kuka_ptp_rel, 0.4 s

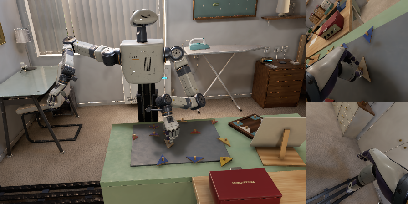R joints 67 119 -84 135 -130 55 -106, 320 -519 1021, 0 0 -100, 77 -64 0, 96, tips 15 -12 123, 21 106 124, 4 106 125, -13 107 122, -28 104 102. L joints 24 24 -38 111 1 -97 60, 533 167 891, 0 1 -100, -92 -38 0, 10, tips 15 -29 125, 15 -65 126, 7 -43 74, -10 -40 66, -22 -39 59. Torso joints 757. Base. Camera 1745 164 1684, -91 -6 -42, -4 100 -4

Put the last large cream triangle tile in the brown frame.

R: PTP_REL {A1 -0.01, A2 -0.07, A3 0.02, A4 -0.04, A5 0.01, A6 0.03, A7 0.00}
L: PTP_REL {A1 -0.43, A2 -0.03, A3 -0.16, A4 -0.61, A5 -0.34, A6 0.89, A7 0.20}
L: GRIP(0.0)
L: SET_thumb({thumb_x 0.1, thumb_y -5.1, thumb_z -1.0})
L: SET_index({index_x 0.7, index_y 5.6, index_z -0.9})
